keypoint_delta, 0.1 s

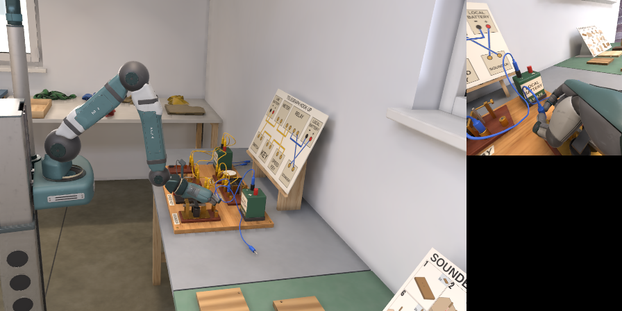R -19 683 1420, 54 60 60, 75 -2 -66, 2, tips 20 34 107, 18 56 108, 7 45 62. Base. Camera 755, 2 33 94, 100 -7 0

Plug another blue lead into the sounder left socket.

R500501500502501497495501503t501522486i505479484m500500501 B500500500
